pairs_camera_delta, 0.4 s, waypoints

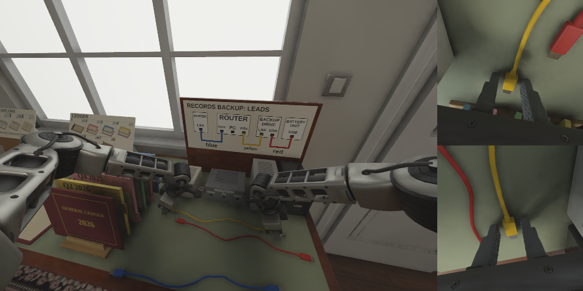R 200 294 499, 35 85 40, 22 -49 84, 31. L -204 248 582, -39 75 54, -23 48 -84, 31. Base. Camera 521, 0 -87 -50

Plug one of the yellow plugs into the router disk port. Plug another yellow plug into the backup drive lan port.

R: position x=+0 y=+1 z=+1 rotation rx=+0.0 ry=+0.0 rz=-0.1 grip=-31 | L: position x=+0 y=+0 z=+0 grip=-31
